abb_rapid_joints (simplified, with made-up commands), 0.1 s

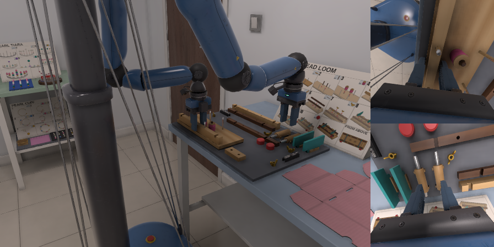R joints -7 25 70 0 -95 8, 584 -149 89, 0 0 -100, 1 100 0, 37. L joints -32 -13 111 0 -97 -58, 310 72 49, 0 0 -100, 100 0 0, 32. Torso joints 747. Base. Camera -270 -829 515, 46 80 -39, 86 -51 -2
T_ROB_R: MoveAbsJ [-7.5,25.3,70.1,0.0,-95.5,7.9], v10, fine, tool0;
T_ROB_R: g_MoveTo 36.7;
T_ROB_L: MoveAbsJ [-32.0,-13.5,110.6,0.1,-97.2,-57.9], v10, fine, tool0;
T_ROB_L: g_MoveTo 32.1;
Set_torso [747.0];
Set_base [0.0,0.0,0.0];

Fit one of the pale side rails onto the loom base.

T_ROB_R: MoveAbsJ [-7.5,25.3,70.2,0.0,-95.5,7.9], v10, fine, tool0;
T_ROB_L: MoveAbsJ [-32.0,-13.4,112.3,0.1,-98.9,-57.9], v80, fine, tool0;
T_ROB_L: g_MoveTo 32.3;
Set_base [-0.1,-0.1,0.0];
